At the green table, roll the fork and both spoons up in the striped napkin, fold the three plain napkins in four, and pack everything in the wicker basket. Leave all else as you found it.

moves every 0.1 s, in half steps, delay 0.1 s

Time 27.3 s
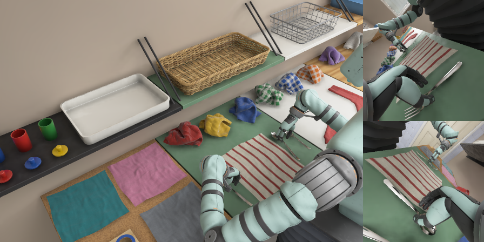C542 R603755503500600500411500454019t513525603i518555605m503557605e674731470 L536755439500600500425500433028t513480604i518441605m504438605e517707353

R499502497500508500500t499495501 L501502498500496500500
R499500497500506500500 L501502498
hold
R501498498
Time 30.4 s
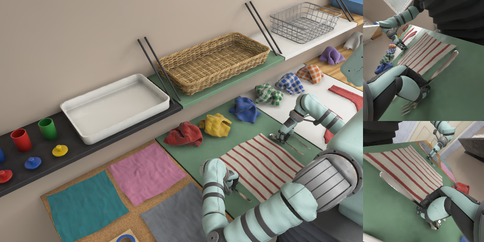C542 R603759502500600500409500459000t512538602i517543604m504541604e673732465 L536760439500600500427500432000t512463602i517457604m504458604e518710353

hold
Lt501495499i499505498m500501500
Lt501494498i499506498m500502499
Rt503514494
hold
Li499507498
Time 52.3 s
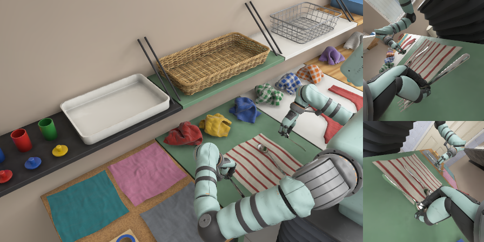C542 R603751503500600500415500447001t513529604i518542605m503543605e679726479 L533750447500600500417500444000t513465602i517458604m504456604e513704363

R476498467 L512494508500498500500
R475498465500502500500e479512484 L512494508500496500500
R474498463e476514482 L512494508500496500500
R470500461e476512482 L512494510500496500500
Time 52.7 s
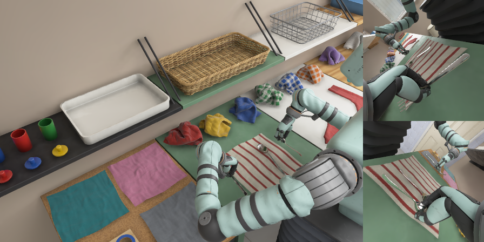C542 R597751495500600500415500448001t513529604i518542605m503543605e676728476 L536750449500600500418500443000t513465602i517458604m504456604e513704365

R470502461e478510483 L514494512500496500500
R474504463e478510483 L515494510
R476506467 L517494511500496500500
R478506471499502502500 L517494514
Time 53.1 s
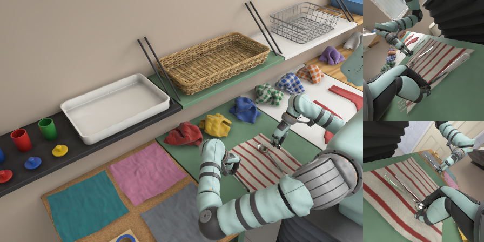C542 R591752487500600500415500448001t513529604i518542605m503543605e671730472 L539749451500600500420500440000t513465602i517458604m504456604e514705367

R484506477 L518494517502496501500
R489510483 L521496516502496501500
R493518488 L523496515501496498500
R497524493t502510497m500496498 L523496515
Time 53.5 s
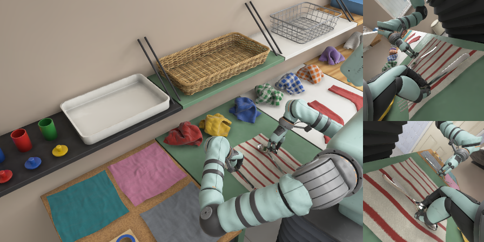C542 R587755484500600500414500449001t513529604i518542605m503543605e669732469 L543749455500600500421500438000t513465602i517458604m504456604e515706371

R498520496 L519498510500498500500
R499512497 L513498506
hold
R503504499501500498500i499494498m500499500
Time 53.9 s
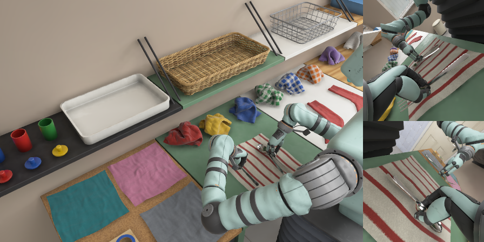C542 R587758483499600500414499449001t514528604i518542605m503541604e669732467 L546749457500600500422500437000t513465602i517458604m504456604e516706373

hold
hold
hold
R500498500500500500500
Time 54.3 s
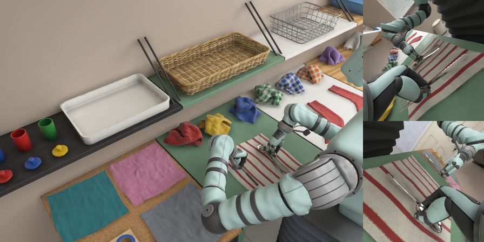C542 R587758483499600500414499449001t514528604i517541605m503541604e669732467 L546749457500600500422500437000t513465602i517458604m504456604e516707373

hold
hold
R503498499
hold
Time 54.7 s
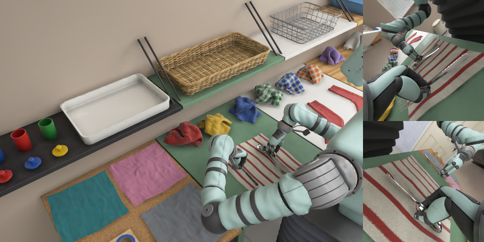C542 R587758483499600500414499449001t513528604i517541605m503541604e669732467 L546749457500600500422500437000t513465602i517458604m504456604e516706373

R501496498500500500500
hold
Rt500511496m501499499
hold
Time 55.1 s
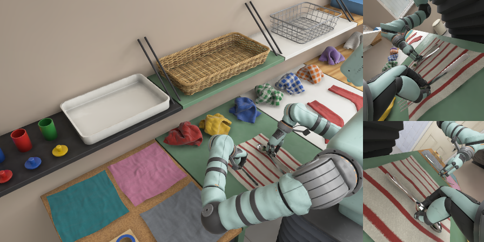C542 R587758483499600500414499449001t513528604i517541605m503542604e669732467 L546749457500600500422500437000t513465602i517458604m504456604e516706373

Rt500509497i500496498
Rt501503500i500499500m500499500
Rt501499500i500501500m499500500
Rt501498500i500501500m499501500
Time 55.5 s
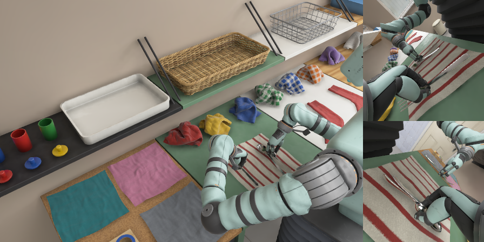C542 R587758483499600500414499449003t513527605i517542605m504543604e669732467 L546749457500600500422500437000t513465602i517458604m504456604e516706373

Rt500498500i500502500m499502500
Rt500498500i500503500m500503500
Rt500495500i500508500m500508500
Rt500494500i500512500m500514500
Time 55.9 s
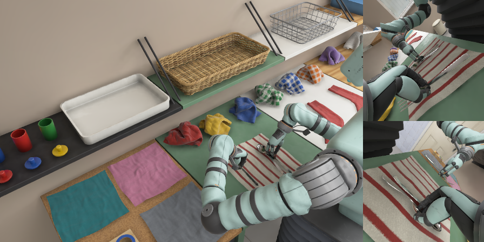C542 R587758483499600500414499449009t513524605i517545605m503546604e669732467 L546749457500600500422500437000t513465602i517458604m504456604e516706373

Rt500496500m500513501
Rt499500500m500507501
Rt500502500m500501501
hold
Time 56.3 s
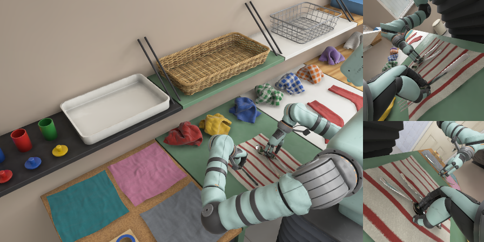C542 R587758483499600500414499449022t513521605i517555605m503557605e669732467 L546749457500600500422500437000t513465602i517458604m504456604e516706373

Rm500498500
Rt500501500
hold
hold
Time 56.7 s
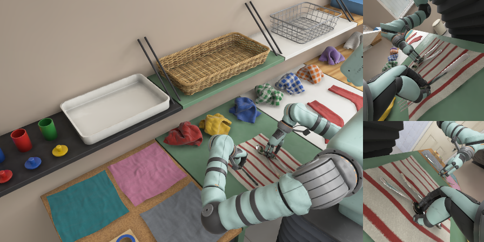C542 R587758483499600500414499449020t513523605i517556605m503556605e669732467 L546749457500600500422500437000t513465602i517458604m504456604e516706373

R503498499501500498500 L506496502
R504494501 L509496504
R506480502 L515496510
R507468500 L523496515
R507468500500502500500 L528498519
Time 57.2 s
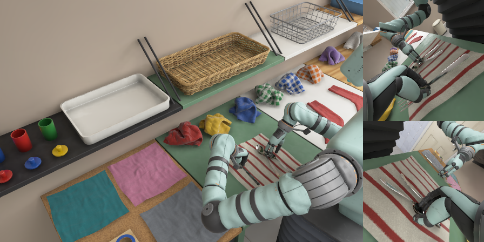C542 R587756483500600500414500449020t513523605i517556605m503555605e669732468 L547749458500600500422500437000t513465602i517458604m504456604e516707374

R509474501500504500500 L532498521
R516480501500508500500 L533496522
R524484504500512500500 L533496522
R531488508500512500500e524500489 L535496523500498500500
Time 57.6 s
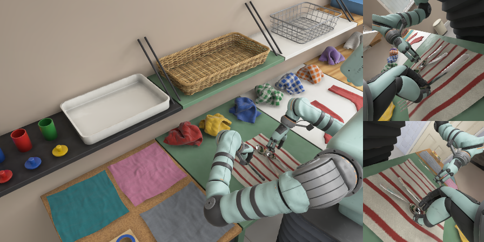C542 R590750484500600501412500453020t513523605i517556605m503555605e673731470 L555749464500600500422500437000t513465602i517458604m504456604e519708381

R538490511500512500500e528500487 L535496523
R544492510500514500500e537498488 L533498522
R548492510500514500500e540494486 L535498523
R550492511500512500500e542492484 L534498525
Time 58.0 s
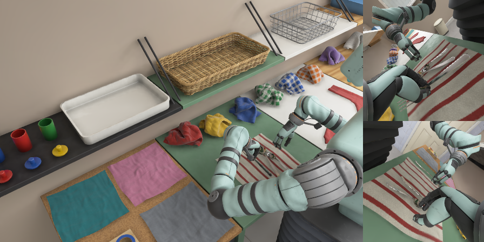C542 R599749486500600500407500462020t513523605i517556605m503555605e681730467 L562749469500600500422500437000t513465602i517458604m504456604e523709388

R551494510500512500500e543492483 L533496522
R552494508500514500500e542492480 L532498521502498501500
R549494506501514498500e539492478 L532498521
R545496501501512498500e534492474 L529498522
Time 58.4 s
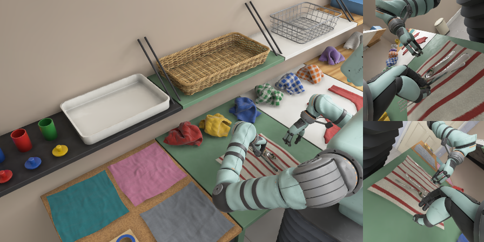C542 R609748489499600500404499470020t513523605i517556605m503555605e689729463 L569749474500600500423500436000t513465602i517458604m504456604e526710393

R540496498500512500500e529494471 L527498520
R533496493500514500500 L528498519
R529498488500516500500 L527500518
R527498484500516500500 L523502515500498500500
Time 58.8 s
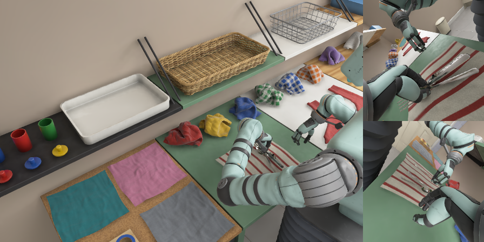C542 R619747488500600500402500482020t513523605i517556605m503555605e697727454 L576750480500600500423500436000t513465602i517458604m504456604e531710400

R524498482500518500500 L522504514
R519496482500516500500 L520504513
R518496483500514500500 L517504511
R512498489500510500500e500500471 L511504505
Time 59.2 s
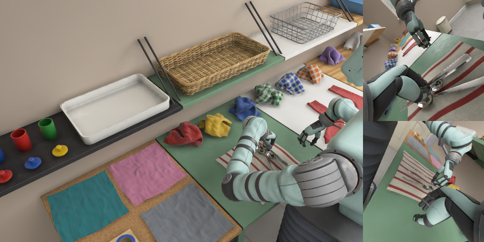C542 R623747485499600500400499493020t513523605i517556605m503555605e700726447 L580751483500600500424500436000t513465602i517458604m504456604e534710403

R506498492500506500500 L506502502
R503498495
hold
hold
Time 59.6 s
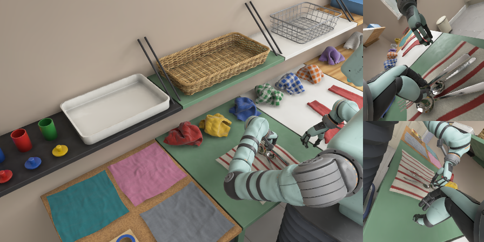C542 R625748484499600500400499499020t513523605i517556605m503555605e701726442 L582752484500600500424500436000t513465602i517458604m504456604e535711404

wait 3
L499496497
hold
hold
L496498492
L492502487
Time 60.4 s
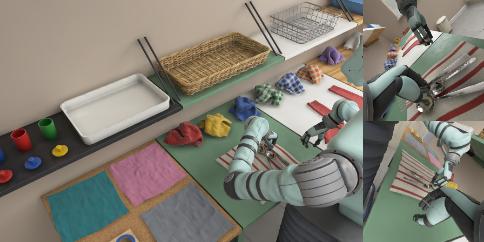C542 R625748484499600500400499498020t513523605i517556605m503555605e701726442 L581752484500600500424500436000t513465602i517458604m504456604e535711403

L491506489
L494510491
L496510495
L499510497
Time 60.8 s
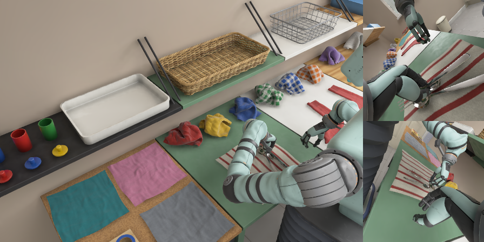C542 R625748484499600500400499498020t513523605i517556605m503555605e701726442 L580754482500600500424500436000t513465602i517458604m504456604e534712402

hold
hold
hold
Lt501497499i500503499m500499500
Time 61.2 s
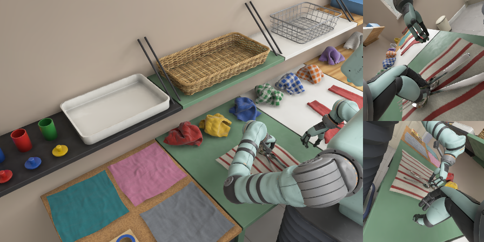C542 R625748484499600500400499498020t513523605i517556605m503555605e701726442 L580756482500600500424500436000t513465602i517458604m504456604e535712401

Lt500505501i500494501m500492502
Lt500515502i500484501m500485502
Lt500517502i501483501m500484501
Li500486500
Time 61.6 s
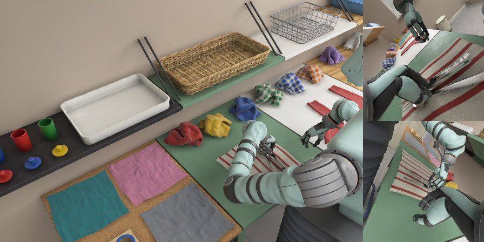C542 R625748484499600500400499498020t513523605i517556605m503555605e701726442 L580756482500600500424500436020t513476604i518445605m503443605e535712401

hold
hold
hold
hold
hold
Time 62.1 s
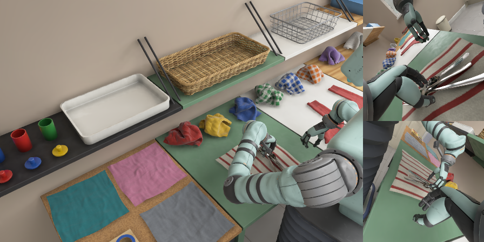C542 R625748484499600500400499498020t513523605i517556605m503555605e701726442 L580756482500600500424500436032t513483605i518438605m503438605e535712401

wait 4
L501490498
L501480498
L499470497
L499466497
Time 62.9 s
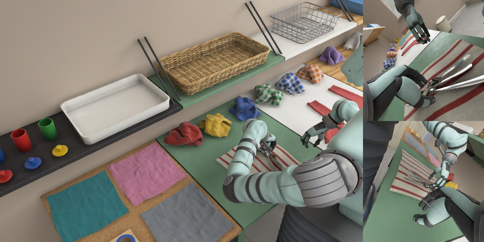C542 R625748484499600500400499498020t513523605i517556605m503555605e701726442 L580753482500600500424500436032t513483605i518438605m503438605e534712402

L501468498
L501474498
L499486497
hold
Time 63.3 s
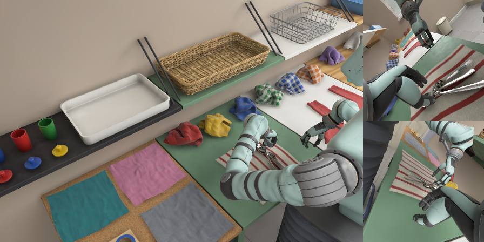C542 R625748484499600500400499498020t513523605i517556605m503555605e701726442 L580747482500600500424500435032t513483605i518438605m503438605e532709403

hold
L499496494500502500500
L497496491
L493498486500502500500
L489500481e495508482
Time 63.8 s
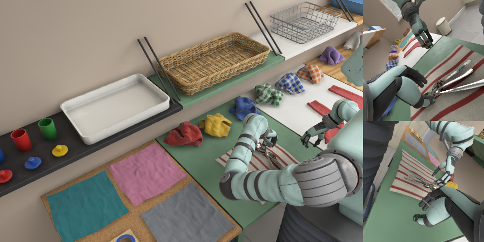C542 R625748484499600500400499498020t513523605i517556605m503555605e701726442 L579747482500600500423500436032t513483605i518438605m503438605e531709402

L486500474500504500500
L485500471
L487500472500504500500
L489502473500504500500
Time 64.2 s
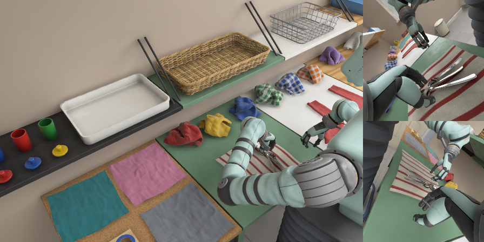C542 R625748484499600500400499498020t513523605i517556605m503555605e701726442 L576748476500600500421500438032t513483605i518438605m503438605e528710396

L491502477500504500500
L491502477500504500500
L494502477500506500500
L495504478
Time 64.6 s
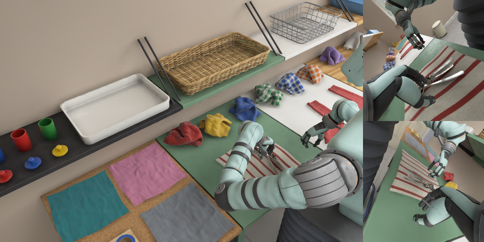C542 R625748484499600500400499498020t513523605i517556605m503555605e701726442 L574749471500600500419500441032t513483605i518438605m503438605e526711392

L496506481500504500500
L498506482500504500500
L499506483500504500500
L501508484500506500500
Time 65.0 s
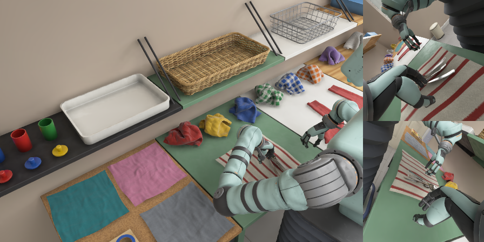C542 R625748484499600500400499498020t513523605i517556605m503555605e701726442 L573751467500600500418500443032t513483605i518438605m503438605e525712389

L505512484500508500500
L505514484500508500500
L505518484500508500500
L506520487500510500500
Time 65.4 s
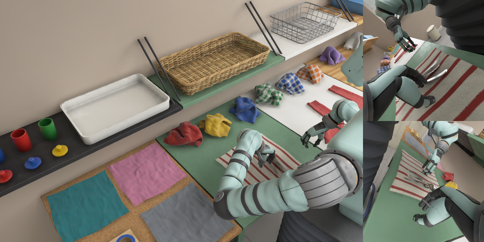C542 R625748484499600500400499498020t513523605i517556605m503555605e701726442 L574754464500600500414500448032t513483605i518438605m503438605e526713387

L508518491500508500500
L508516496500506500500
L512510503
L516504508
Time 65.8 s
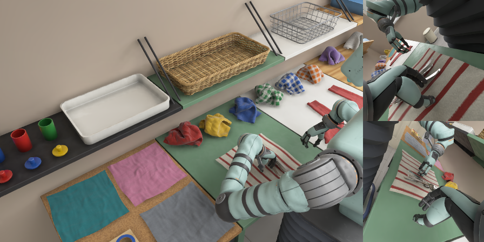C542 R625748484499600500400499498020t513523605i517556605m503555605e701726442 L576758463500600500412500453032t513483605i518438605m503438605e528715387

L517500511
L515498510
L510498507
L508498503
